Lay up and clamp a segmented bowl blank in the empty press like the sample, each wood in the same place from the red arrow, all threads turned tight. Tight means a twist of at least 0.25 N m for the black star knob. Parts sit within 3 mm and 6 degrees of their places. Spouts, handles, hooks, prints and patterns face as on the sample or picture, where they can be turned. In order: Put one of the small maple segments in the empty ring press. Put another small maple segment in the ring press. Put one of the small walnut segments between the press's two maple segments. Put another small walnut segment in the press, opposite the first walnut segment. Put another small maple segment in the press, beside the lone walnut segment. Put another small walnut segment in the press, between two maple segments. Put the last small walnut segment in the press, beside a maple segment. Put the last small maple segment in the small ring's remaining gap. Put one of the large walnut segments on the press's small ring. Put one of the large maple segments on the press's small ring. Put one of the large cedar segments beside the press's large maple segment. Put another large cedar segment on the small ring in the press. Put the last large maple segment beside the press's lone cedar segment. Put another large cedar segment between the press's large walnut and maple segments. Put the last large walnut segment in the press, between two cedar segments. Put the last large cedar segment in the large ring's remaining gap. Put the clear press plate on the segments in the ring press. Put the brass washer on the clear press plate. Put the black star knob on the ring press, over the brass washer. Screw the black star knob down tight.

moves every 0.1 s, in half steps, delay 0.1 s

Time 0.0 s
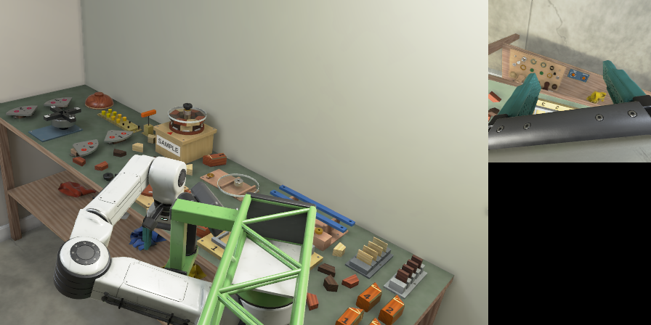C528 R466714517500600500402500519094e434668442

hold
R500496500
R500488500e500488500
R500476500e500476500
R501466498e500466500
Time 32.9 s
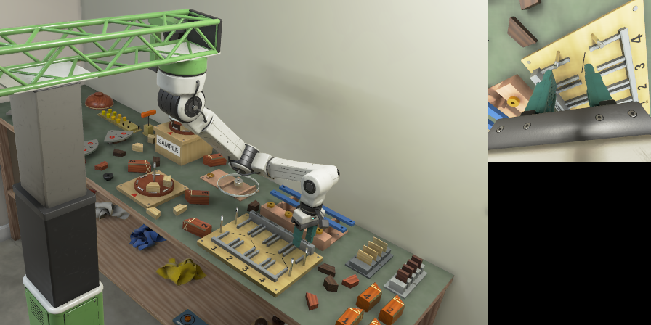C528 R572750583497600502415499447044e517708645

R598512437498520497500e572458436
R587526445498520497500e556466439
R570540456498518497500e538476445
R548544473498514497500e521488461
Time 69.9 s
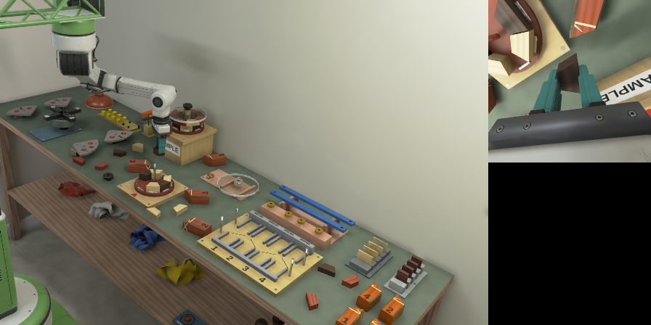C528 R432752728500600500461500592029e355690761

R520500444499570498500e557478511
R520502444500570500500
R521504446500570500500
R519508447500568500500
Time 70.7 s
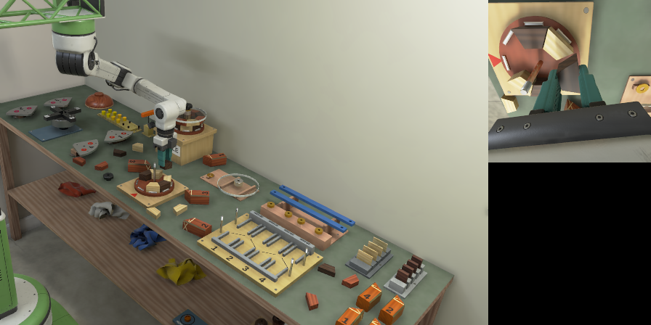C528 R440755706500600500556500583029e380684763

R502512493500520500500
hold
hold
R498514501
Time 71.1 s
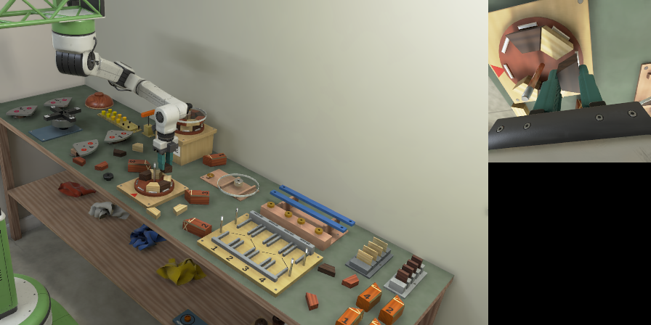C528 R440757704500600500566500575029e383684762

R498530501
R496538498e498514494
R496538495e501512494
R499532496
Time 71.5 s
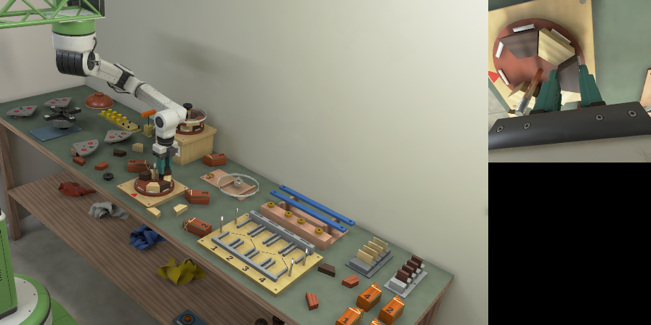C528 R440764704500600500566500575029e383686762

R499524498500500500515
hold
R500504500
hold
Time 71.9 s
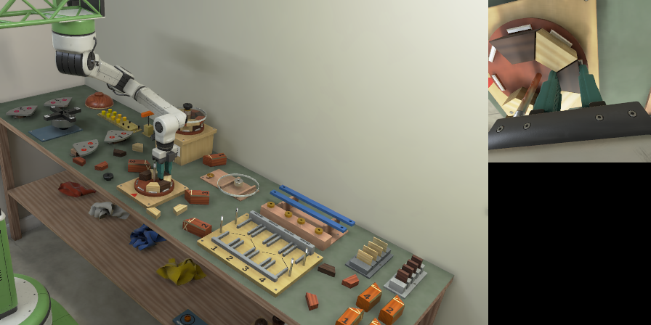C528 R439768704500600500566500575033e383688760

hold
hold
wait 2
R498482501
R497462505
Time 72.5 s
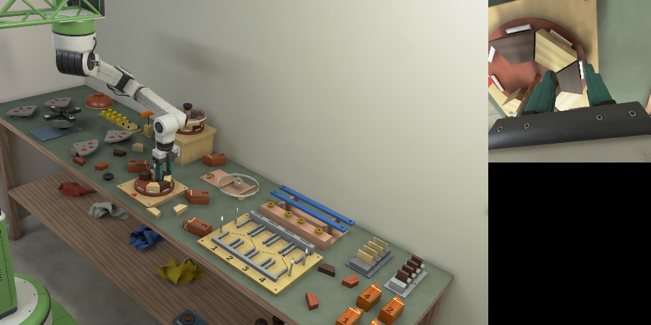C528 R439768704500600500566500575044e383688760

R487446523500502500500
R475440543498504501500
R461446567500506500500
R453458583500506500500
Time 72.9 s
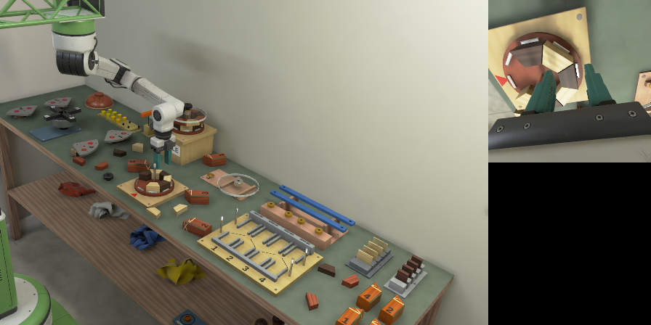C528 R436757710500600500568500574044e378682765

R446470590500504500500
R448476592500504500500
R448480592500506500500e410444512
R449480594500506500500
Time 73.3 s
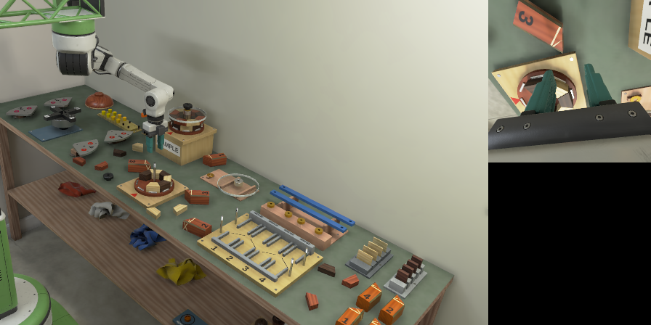C528 R426751727500600500570500572044e359670770

R454478597500506500500
R464478600
R474478602500504500500
R483478605500506500500e456494489
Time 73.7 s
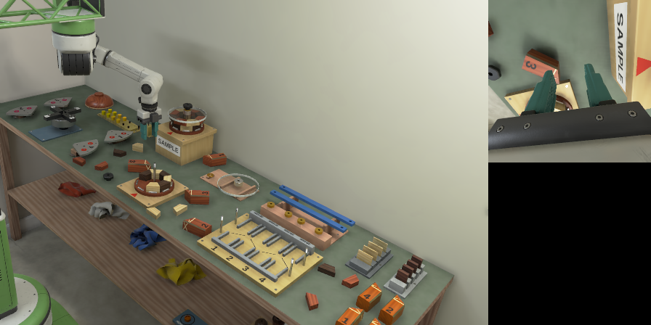C528 R416746750501600500573500569044e342660770

R493478605500506500500e475504491
R503480604500506500500
R513480604501506502500
R520480604501504502500
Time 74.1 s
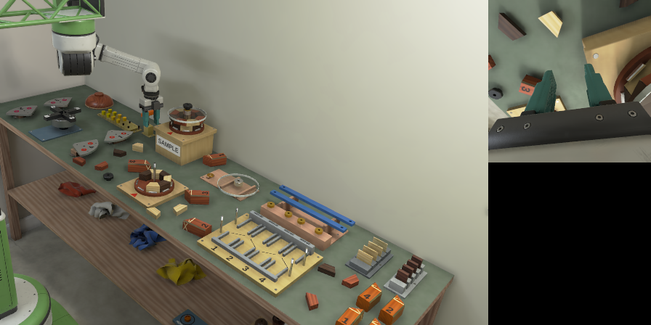C528 R415742770500600499575500566044e336658769

R526480604500504500500
R528484603502506499500
R528500600502506499500e551504510
R527520596502506499500e560514509
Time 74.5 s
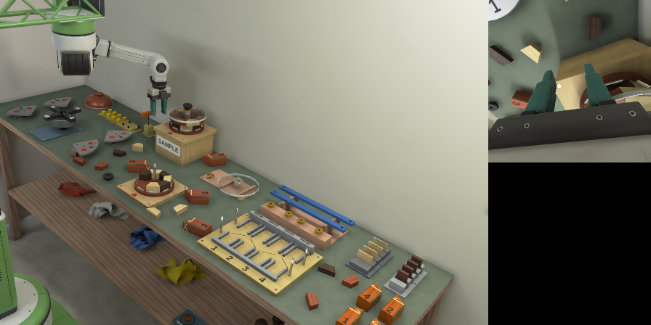C528 R420738795500600499578500562044e343657771

R521550582502506499500e562530505
R517574563503504500500e559548497
R511584537503504500500e547554491
R505580516503504500500e537548492
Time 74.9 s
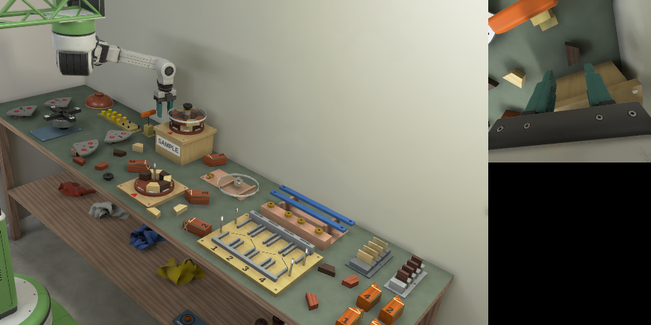C528 R425749811500600499580500559044e356663772

R501564504
R500544500500502500500
R502522499500502500500
hold
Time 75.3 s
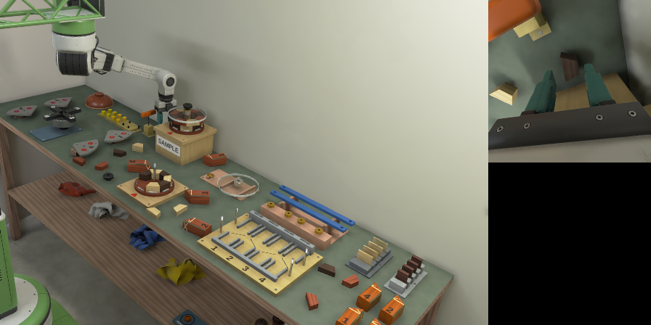C528 R425761813500600499582501558044e362671770

hold
hold
R500516497
R501534494
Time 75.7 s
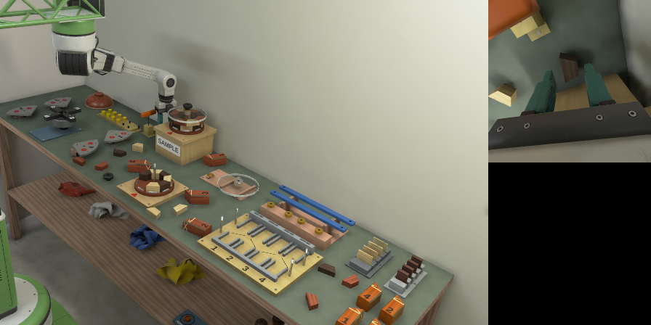C528 R425762813500600500582500558044e362672770

R501548494
R499552496
R500546497
R500532497
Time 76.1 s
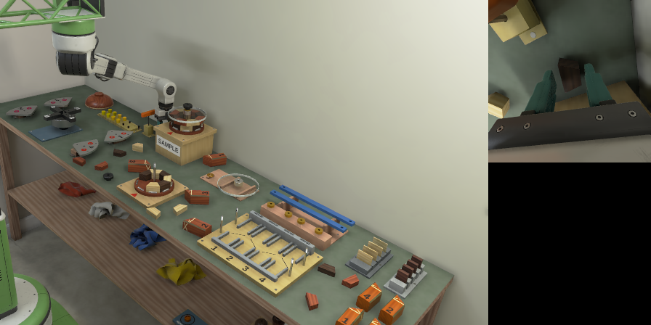C528 R425772811500600500582500558044e365678768

R500514500
R500504500
hold
R500500500500500500476
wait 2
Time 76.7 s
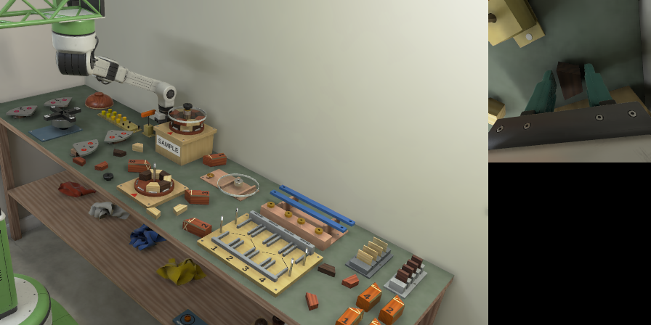C528 R425776811500600500582500558044e367680766

hold
hold
hold
hold
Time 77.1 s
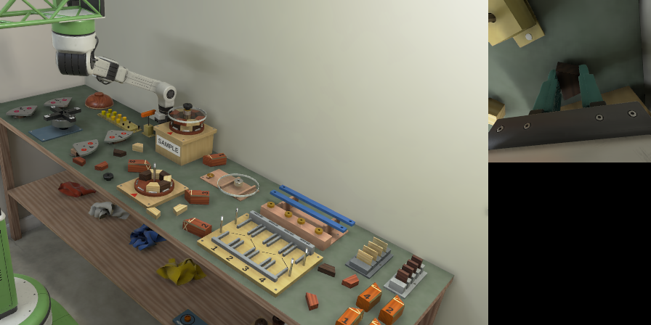C528 R425776811500600500582500558030e367680766

hold
R500482500
R500458500e481470512
R500428500e474454518
R499406498500496500500e465442520
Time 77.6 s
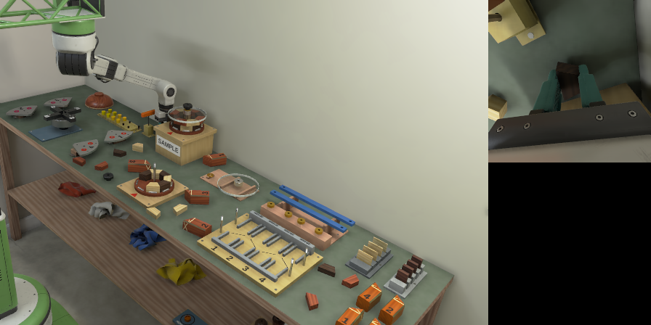C528 R426772812500600500582500558029e365678768

R499392498e464436518
R497388492500496500500e464436516
R493392478498494501500e457436511
R483400460497494500500e449442507
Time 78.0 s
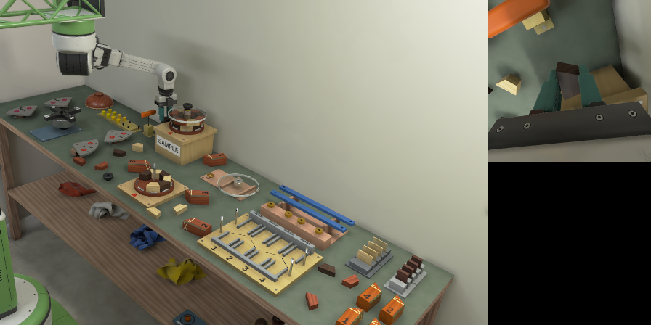C528 R425753811500600501581499559029e357665772

R474424434497496500500
R465448413500496500500e426484490
R459478400500496500500e429506484
R458496395498496501500e435508482
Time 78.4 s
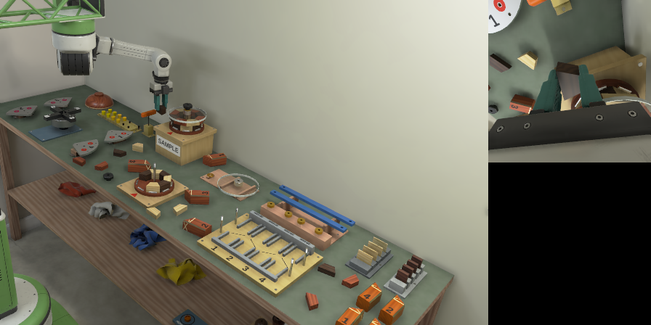C528 R420733798500600501578499562029e344656771

R457510394497496500500e442506482
R459514393497494500500
R460514391
R465516390498496501500
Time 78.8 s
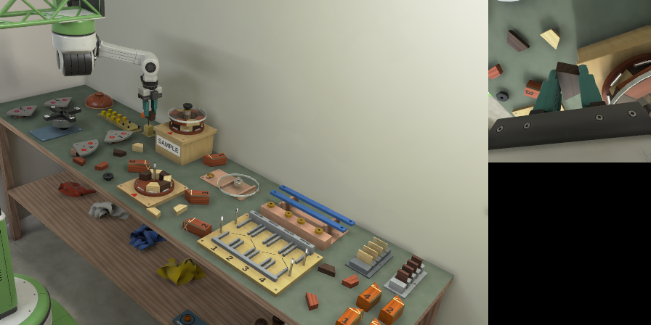C528 R411734776501600501576499565029e331657767

R473516389498496501500
R481514388498496501500
R491514388500496500500e509522498
R502514386500494500500e527530505
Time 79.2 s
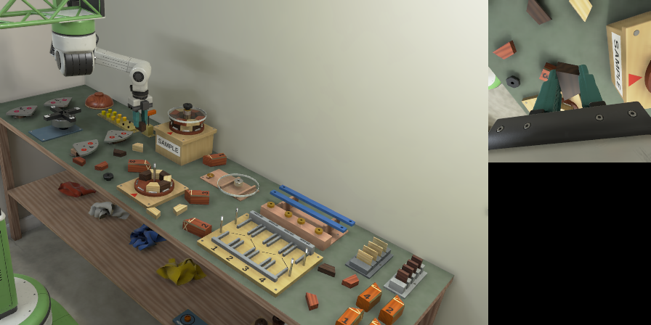C528 R405737753500600500574500567029e325661764

R513514388e546540510
R522514389497496500500
R527514392498496501500e587546513
R532512391500496500500e604546512
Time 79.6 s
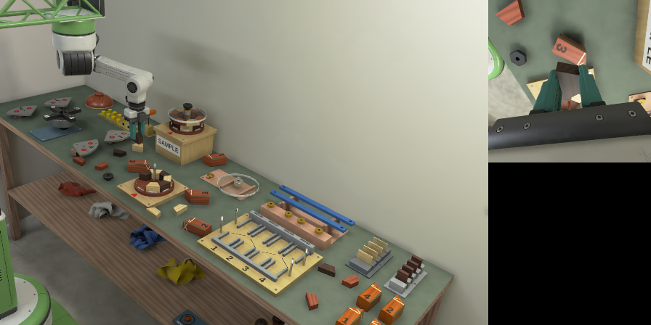C528 R407740729500600500572500570029e334669766

R533514390500496500500
R534516392500494500500
R534522394500494500500
R531530400
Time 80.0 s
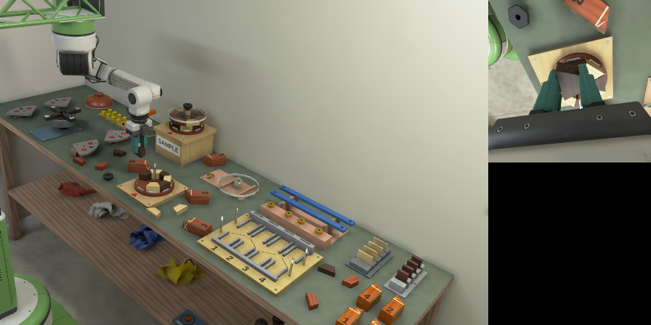C528 R414743706500600500569500572029e357682766

R524544415499496498500
R519552434499496498500
R512548463
R505538483500498500500
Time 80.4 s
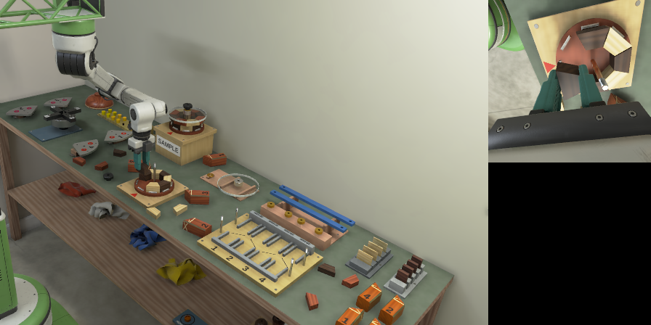C528 R419752687500600500567500574029e374697757

R502522496
hold
R500500500
hold
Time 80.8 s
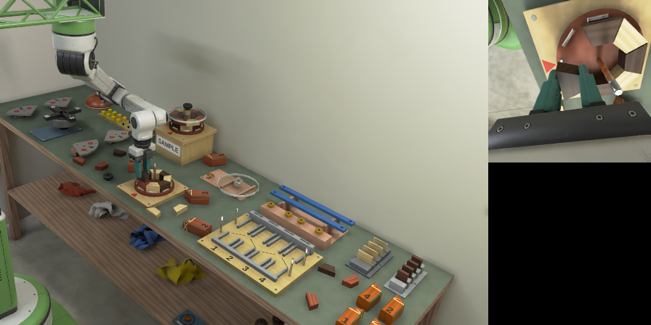C528 R420758685500600500566500575029e375699755

hold
R500514500
R500530500
R501538502
R504536505
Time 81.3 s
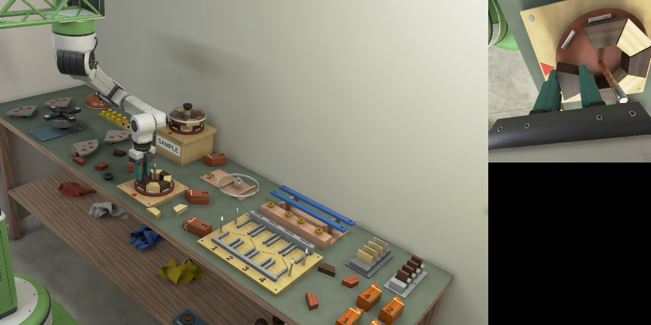C528 R420762685500600500566500575029e374700754

R505528503
R501522502500500500515
R499512498
hold
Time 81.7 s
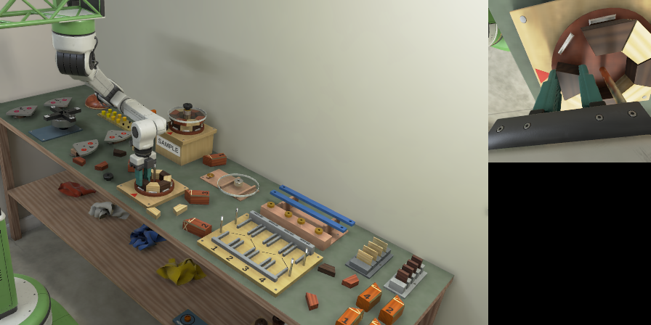C528 R421768686500600500566500575029e373701754

R500500500
hold
hold
hold
hold
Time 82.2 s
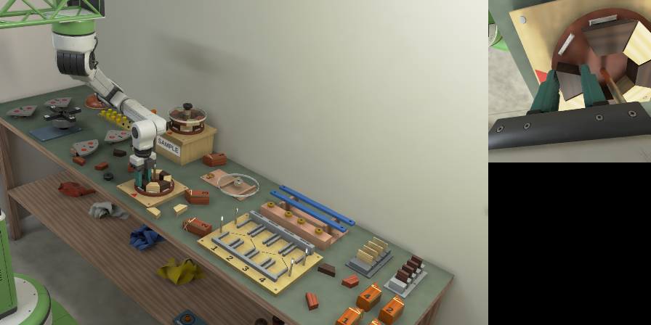C528 R421768686500600500566500575034e373701753

hold
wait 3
R500482500
R497462502500498500500
R480450523500490500500
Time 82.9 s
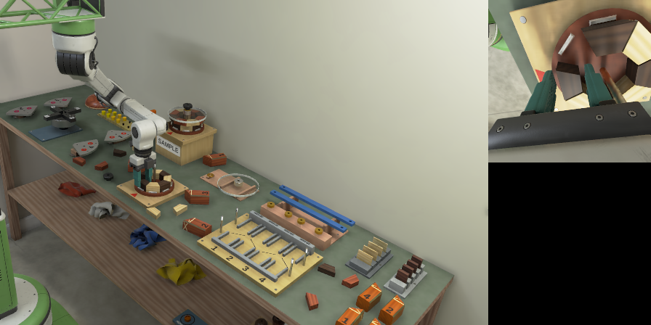C528 R421767686500600500566500575044e373701754

R461448548500482500500
R445462569500476500500
R436480581500474500500
R431492587498472501500
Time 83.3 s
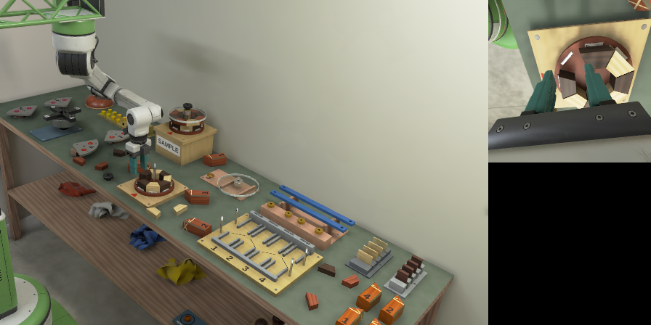C528 R414757695501600500557500582044e361694760

R432496589498472501500
R436498591501474502500
R445500594501474502500
R458500602500478500500
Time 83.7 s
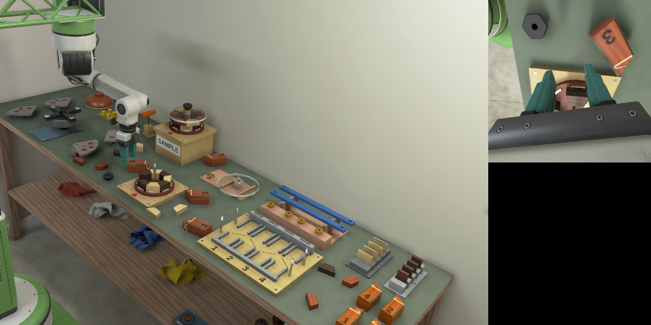C528 R400756714500600500539500592044e334680762

R470500608500482500500
R483500610
R494500609
R507500609
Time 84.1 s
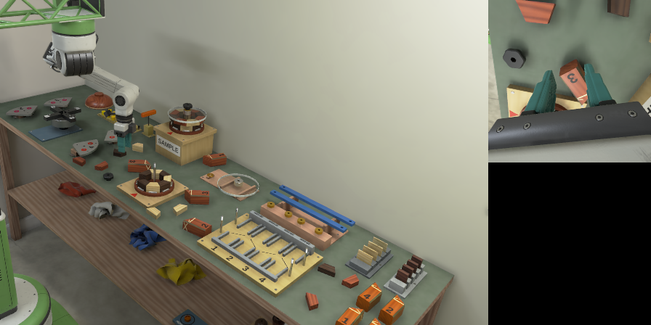C528 R393756736500600500527500596044e319667760

R515500610
R522502610
R523506607
R521510595
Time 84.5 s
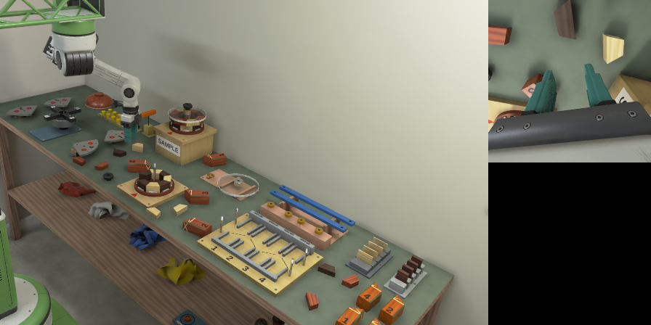C528 R395756760500600500527501596044e321662762

R517516580
R512522554
R506524531
R503516513
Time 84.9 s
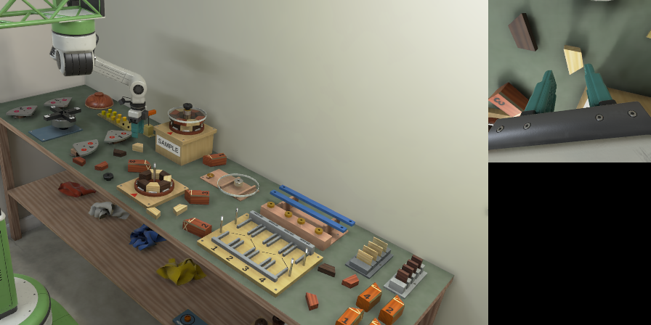C528 R399760777500600499527501596044e326665764

hold
hold
hold
R500514497
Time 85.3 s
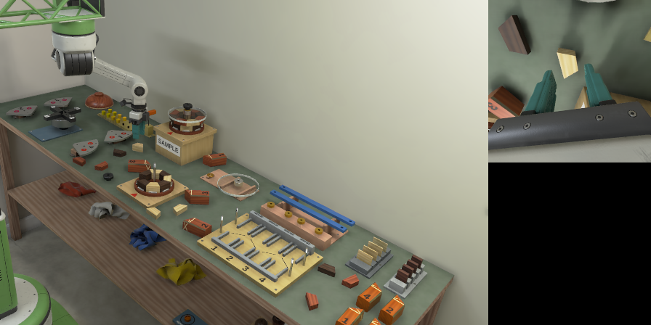C528 R399762779500600500527500596044e327666764

R502532496500498500500
R502548496
R500554497
R499546498e512526496
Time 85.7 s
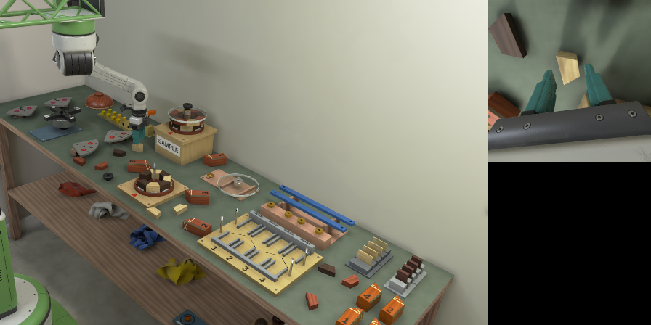C528 R400769778500600500527500596044e328670763

R500532500e509514498
R500516500
hold
hold
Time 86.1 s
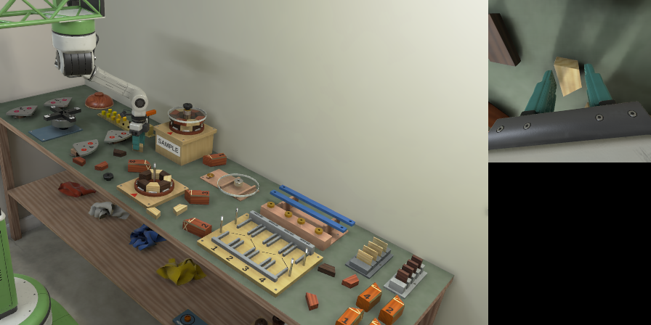C528 R400775778500600500526500596044e330674763

R500498500502500499476
hold
R500500500
hold
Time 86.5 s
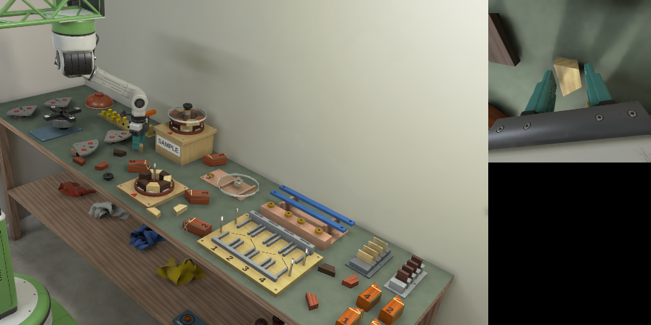C528 R400775778500600500527500596044e330674763

hold
hold
hold
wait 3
R499482498
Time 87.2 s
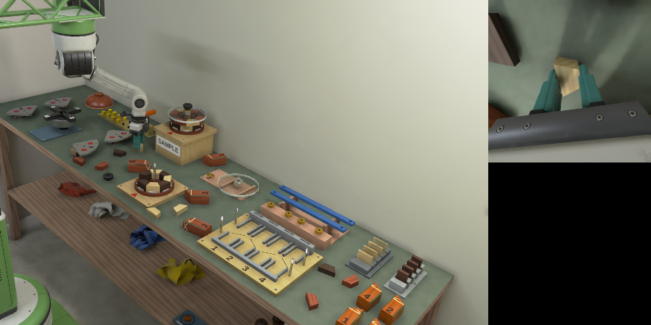C528 R400775778500600500526500596029e330674763

R500462497500502500500
R501438492500514500500
R504420482498526501500
R508418458498534501500e493440513
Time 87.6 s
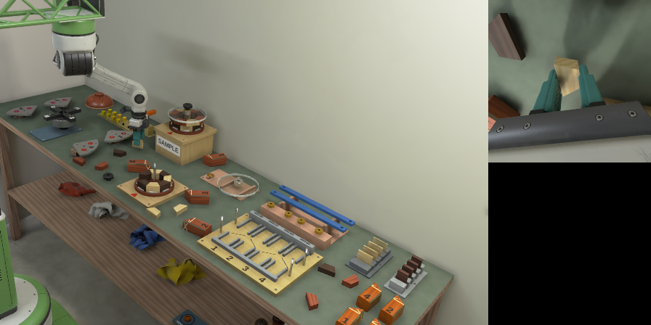C528 R400768777501600500530499595029e328670763

R514430433500536500500e500446513
R517452415500538500500
R520470406498538501500
R521486400498536501500
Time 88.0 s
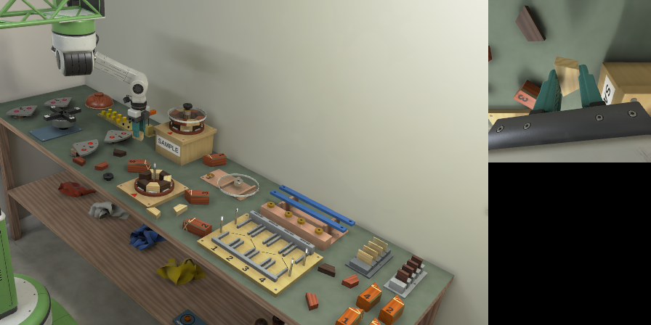C528 R402754765500600501554499584029e328659766

R522494399500536500500
R522498399500536500500
R522500399500536500500
R521500397498538501500
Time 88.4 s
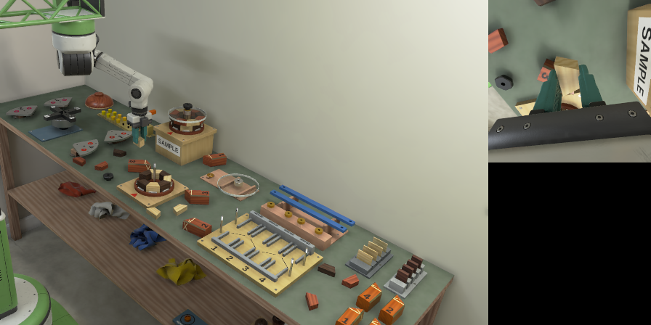C528 R406752746500600501572500569029e335660769

R521500397498538501500e578522512
R522500399500536500500e586526509
R522500399499536498500e591530502
R521502400500536500500
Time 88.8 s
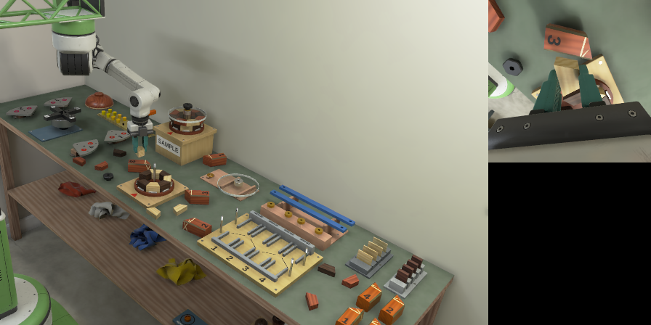C528 R411752722500600500590500544029e351665771

R521506400500536500500
R520512408498534501500
R516516424498530501500
R510522449500522500500
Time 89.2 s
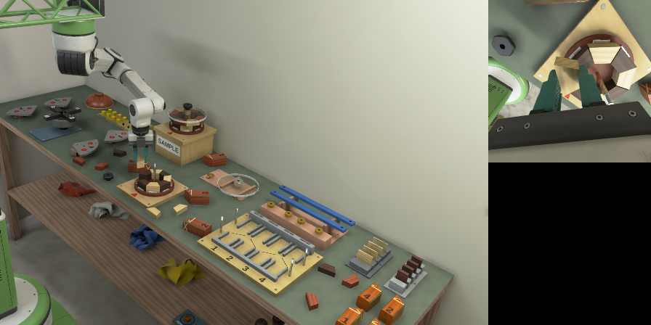C528 R416753701500600500598500519029e373674769

R507522469499514498500
R502514486499508498500
hold
R500500500
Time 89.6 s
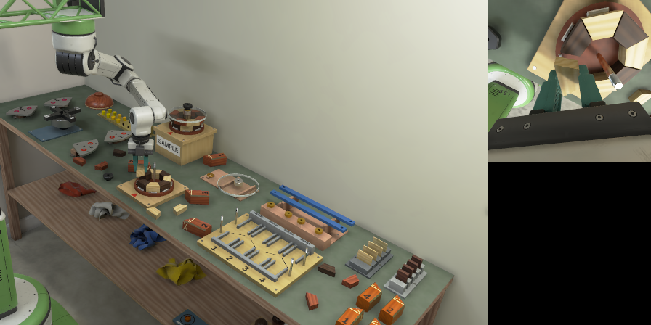C528 R417757693500600500600500507029e381679765

hold
hold
R500514500
R500530500
R503538500
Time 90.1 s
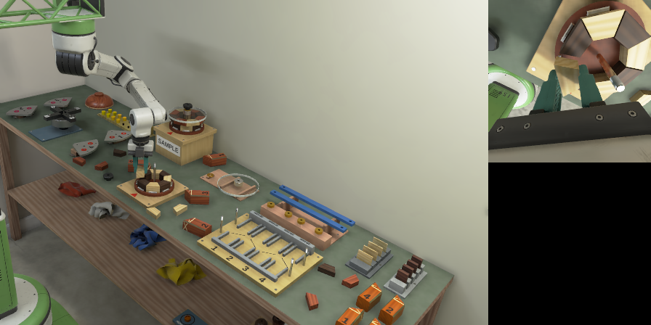C528 R417760693500600500600500506029e381679765

R506536501
R504530499
R502522499501500502515
R500512500
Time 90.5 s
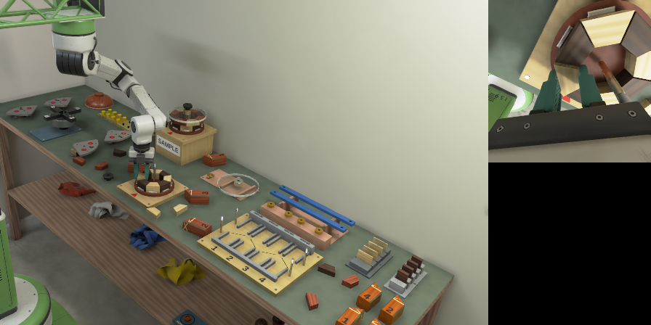C528 R418767693500600500600500506029e381683763

R500504500
hold
R500500500
hold
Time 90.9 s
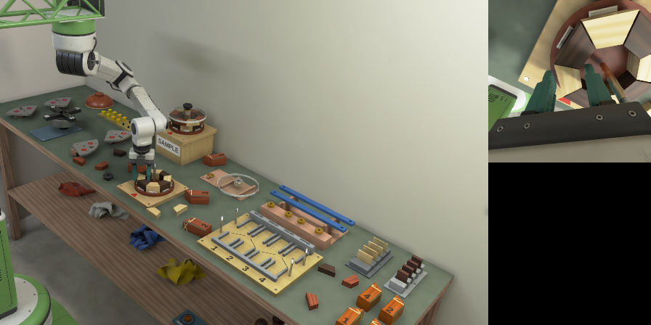C528 R418768693500600500600500506044e382684763

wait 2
R500480500
R498460504500496500500
R484450528500482500500
R466448554500466500500
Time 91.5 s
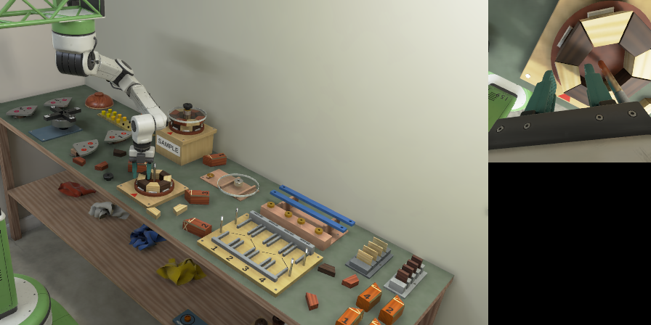C528 R418764694500600500600500508044e381682764

R453462580500456500500
R446480593500454500500
R443492599500454500500
R443496599500452500500
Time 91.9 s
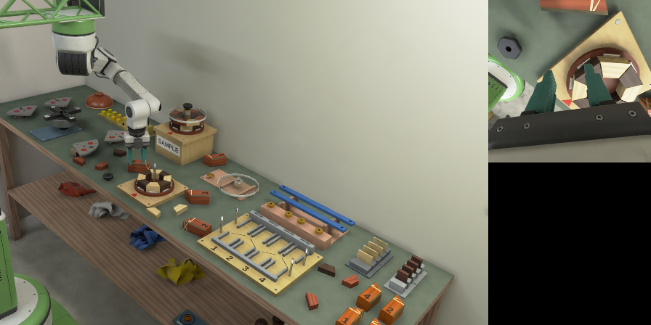C528 R409756709500600500593500536044e359672770

R444500597500452500500
R443500599500452500500
R443500599502454499500
R443500599502454499500e388490451
